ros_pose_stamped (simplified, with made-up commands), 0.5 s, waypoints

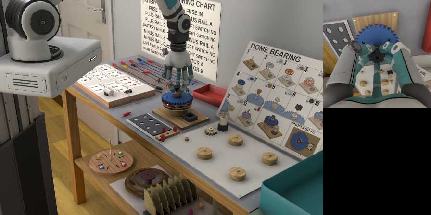R 366 450 110, 0 0 -100, 99 -15 0, 29, tips 0 -22 146, 19 -6 146, 13 18 146, -14 20 147, -23 -8 147. Base. Camera 686 -938 682, -24 87 -42, 96 27 0
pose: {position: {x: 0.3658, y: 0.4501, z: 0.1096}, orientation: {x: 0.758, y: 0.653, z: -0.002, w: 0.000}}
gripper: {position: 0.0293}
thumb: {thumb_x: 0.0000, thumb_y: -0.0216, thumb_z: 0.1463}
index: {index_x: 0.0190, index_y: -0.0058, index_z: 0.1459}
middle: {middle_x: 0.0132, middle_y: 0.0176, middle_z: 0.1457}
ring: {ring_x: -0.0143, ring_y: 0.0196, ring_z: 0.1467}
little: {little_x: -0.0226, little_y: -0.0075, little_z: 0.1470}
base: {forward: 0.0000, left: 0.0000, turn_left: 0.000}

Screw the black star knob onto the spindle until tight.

pose: {position: {x: 0.3658, y: 0.4495, z: 0.1096}, orientation: {x: 0.983, y: 0.183, z: -0.001, w: 0.000}}
gripper: {position: 0.0148}
thumb: {thumb_x: 0.0000, thumb_y: -0.0067, thumb_z: 0.1383}
index: {index_x: 0.0004, index_y: 0.0005, index_z: 0.1341}
middle: {middle_x: -0.0011, middle_y: 0.0044, middle_z: 0.1357}
ring: {ring_x: -0.0025, ring_y: -0.0008, ring_z: 0.1346}
little: {little_x: 0.0003, little_y: -0.0008, little_z: 0.1339}
